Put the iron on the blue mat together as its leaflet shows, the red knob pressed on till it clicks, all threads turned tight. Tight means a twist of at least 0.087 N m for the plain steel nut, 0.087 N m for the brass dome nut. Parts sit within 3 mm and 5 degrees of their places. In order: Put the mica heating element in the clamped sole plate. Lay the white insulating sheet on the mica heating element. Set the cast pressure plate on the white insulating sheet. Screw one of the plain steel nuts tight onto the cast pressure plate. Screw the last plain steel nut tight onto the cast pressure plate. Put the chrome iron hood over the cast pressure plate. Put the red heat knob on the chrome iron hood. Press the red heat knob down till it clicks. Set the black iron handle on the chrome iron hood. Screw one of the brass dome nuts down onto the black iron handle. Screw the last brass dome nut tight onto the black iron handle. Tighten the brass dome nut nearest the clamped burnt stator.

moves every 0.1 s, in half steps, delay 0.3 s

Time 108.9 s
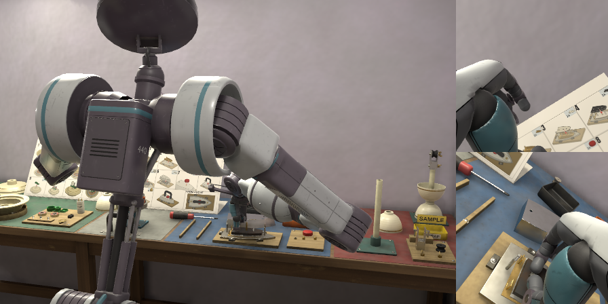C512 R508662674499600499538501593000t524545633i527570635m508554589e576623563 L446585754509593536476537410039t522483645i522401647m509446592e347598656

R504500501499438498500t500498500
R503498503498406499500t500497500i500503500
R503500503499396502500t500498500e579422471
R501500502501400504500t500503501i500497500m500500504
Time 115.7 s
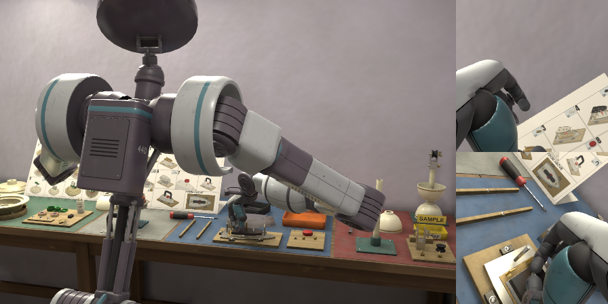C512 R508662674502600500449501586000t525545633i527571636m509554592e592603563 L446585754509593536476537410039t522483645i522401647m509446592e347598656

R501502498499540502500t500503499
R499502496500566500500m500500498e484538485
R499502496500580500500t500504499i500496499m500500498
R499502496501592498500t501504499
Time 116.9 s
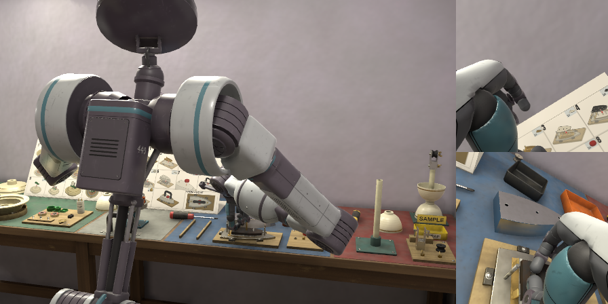C512 R508663674500600500547500588000t524544632i527572635m509554590e574623566 L446586754509593536476537410039t522483645i522401647m509446592e347598657

R501498504501404504500t500502501i499499501m500500503
R499500504498412506500t501505501i500496501
R499500504499418504500e538434511
R501500502499434504500t500501500i500496500
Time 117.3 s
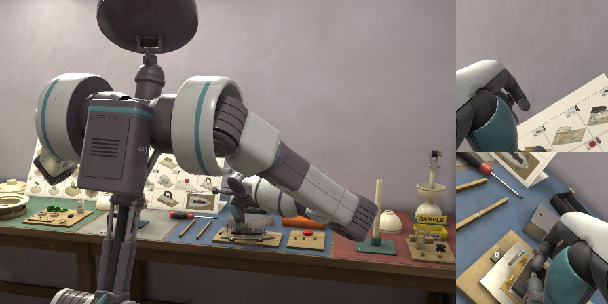C512 R508663674502600500477501597000t524543633i527573635m509554592e588609562 L446585754509593536476537410039t522483645i522401647m509446592e347598656

R500502500499462504500t500503498i500498499m500500499
R500504500499498504500i500498498m500500498
R501504498499536502500t501504498i501497498m500500497
R501502496500562500500
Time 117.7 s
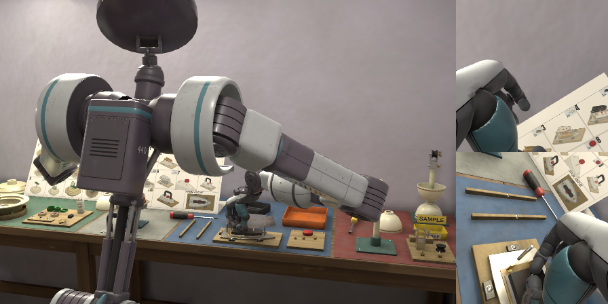C512 R508662675502600500442501581000t524545633i527571636m509554593e593599564 L446586754509593536476537410039t522483645i522401647m509446592e347598656

R499502496500576500500m500500498
R499502498501586498500e459562498
R499502498501594498500t501504499i501495498m500500499
R499502498502604499500e428574531
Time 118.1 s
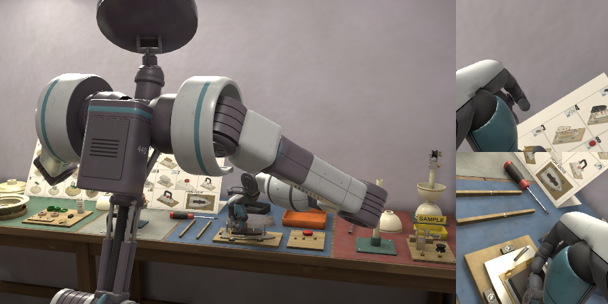C512 R508662674500600499477501597000t524546633i527571635m509554590e590606561 L446585754509593536476537410039t522483645i522401647m509446592e347598656

R497500497503602497500t501506498i501494498m500500499
R496500499501566496500
Rt501507497i501493497m500500498
hold
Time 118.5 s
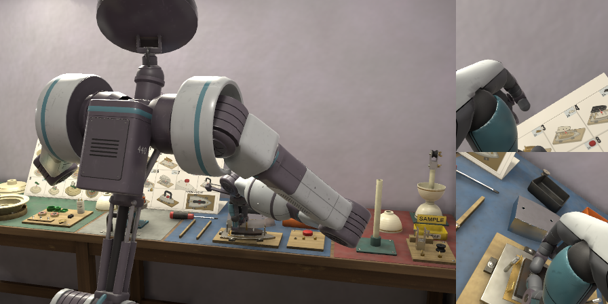C512 R508662673499600500547500588000t524546633i528571635m509554589e577621566 L446586754509593536476537410039t522483645i522401647m509446592e347598657

R500502500t502508496i501492495
Rt501506497i501494496
Rt500502499i500498499
R499502502500490500500t500499500i501500500m500500501
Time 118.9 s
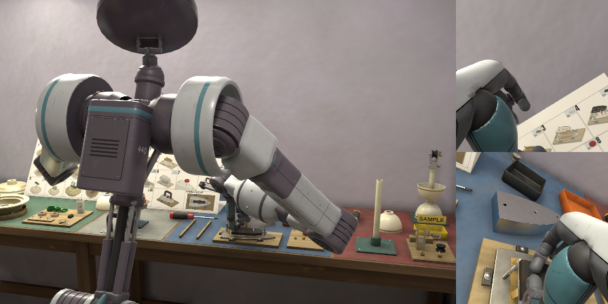C512 R508662673500600500556500583000t524546633i527571636m509554587e573623568 L446585754509593536476537410039t522483645i522401647m509446592e347598657

R501502502500452500500i500501500
R501502502498416499500t500498500e572438467
R503502503499402502500i500502500
R503500503499402504500t500502499i500498499m500500505
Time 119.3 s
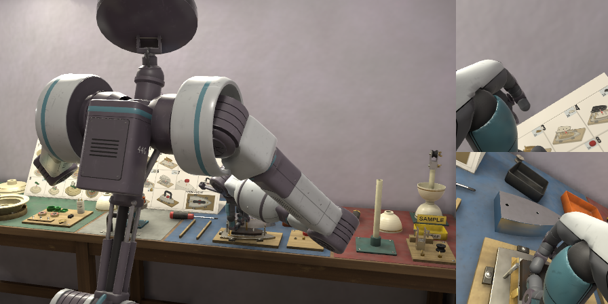C512 R508662674501600500535500594000t524545633i528571636m509554588e577621566 L446586754509593536476537410039t522483645i522401647m509446592e347598657

R501500502499408504500t500504499i500496499m500500503e553428491
R499500504498416506500i500496499m500500501
R501500502498428506500
R501502502499454504500m500500498
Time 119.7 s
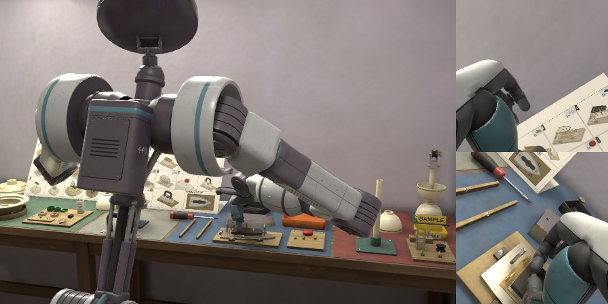C512 R508663674503600499473501596000t524545633i527571635m509554591e590606562 L446585754509593536476537410039t522483645i522401647m509446592e347598656

R500502500499486504500t500504498i500497498
R501504498499524502500i501496498
R501504496500556500500
R499502496500572500500t501505498i501495498m500500499
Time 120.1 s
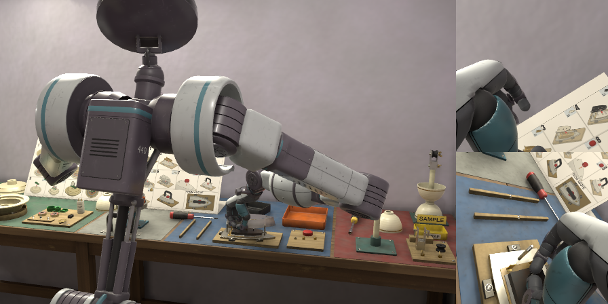C512 R508662675501600500442501582000t524546633i527570635m509554590e594598564 L446586754509593536476537410039t522483645i522401647m509446592e347598656

R499502496500584500500e466558496
R499502496501592498500m500500499
R497502497503600497500t500502499i500497499
R497502497503606497500t500499500i501500500m500500501e415576540
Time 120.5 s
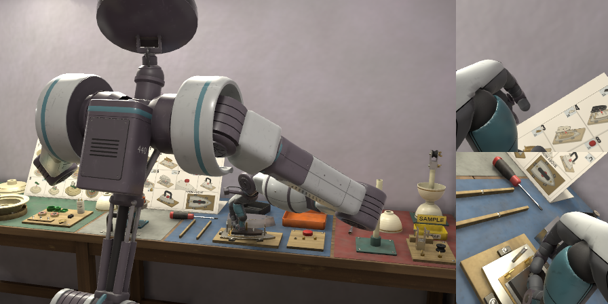C512 R508662674500600499488501599000t524546633i527571635m509554589e589608562 L446585754509593536476537410039t522483645i522401647m509446592e347598656

R497502497501578496500i500501500m500500501
Rt500499500i500502500
R500502500499474498500t500498500
R503500503498424499500t500497500i500502500e565446469
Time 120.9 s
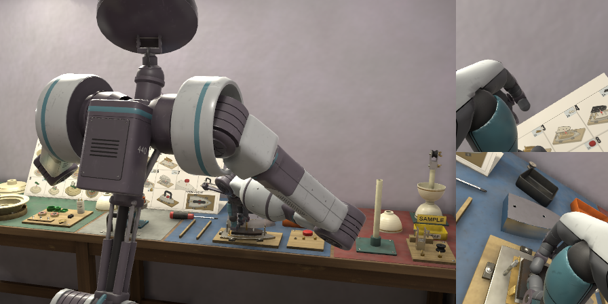C512 R508662673499600500554500584000t524545633i528571635m509554589e575622567 L446585754509593536476537410039t522483645i522401647m509446592e347598657

R504500501499402502500t500497500i500503500
R503500503499400502500e571422473
R501500502499406504500t501504500i500496500m500500504
R499500504499416504500t501506501i500496501
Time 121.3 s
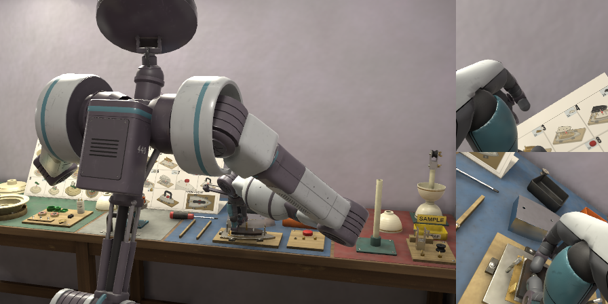C512 R508663674502600499514501599000t523543633i527573635m509554589e584613564 L446585754509593536476537410039t522483645i522401647m509446592e347598656

R499500502498424506500i500495500
R499500502498444506500t500499500i500501500
R499504502499472504500t500502498i500497498m500500499
R500504500499510502500t500503498i500496498m500500498
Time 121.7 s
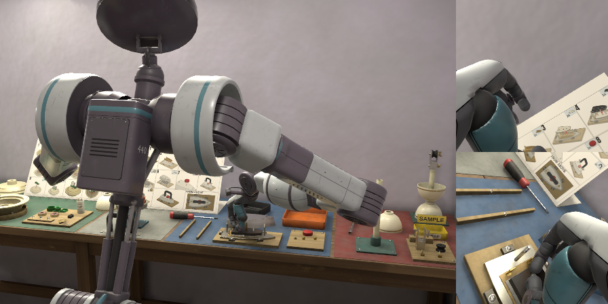C512 R508662674502600500451501587000t524546634i527571636m509554593e593599564 L446585754509593536476537410039t522483645i522401647m509446592e347598656

R501502498500546500500m500500497
R499502496500568500500e484542485
R499502496500580500500t501504498i501496498m500500498
R499502496502588499500i501495498m500500498
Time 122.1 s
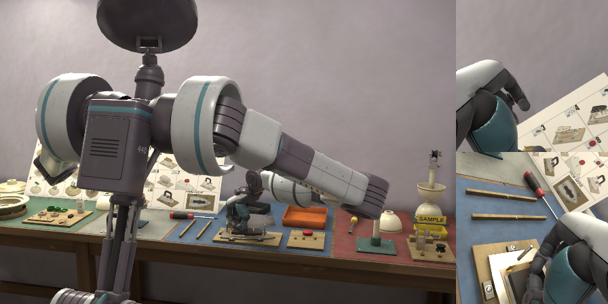C512 R508662675501600499461501592000t524546633i527570635m509554591e593600563 L446586754509593536476537410039t522483645i522401647m509446592e347598656

R499502496502598499500t501503499i501497499m500500499e441572516
R497502497501606498500t500501500i500499500m500500501
R497502497501592496500t500499500i500501500
R496502499501550496500t500499500
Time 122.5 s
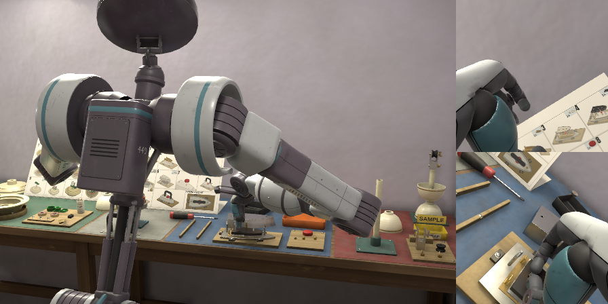C512 R508662674499600500527501596000t524546633i527570635m509554589e585613563 L446585754509593536476537410039t522483645i522401647m509446592e347598657

R500502500499496496500t500498500i500502500e503494505
R502502501499442498500t500498500e550454479
R503500503500410500500t500496500i499503500
R503500503499400502500t500497500i499503500
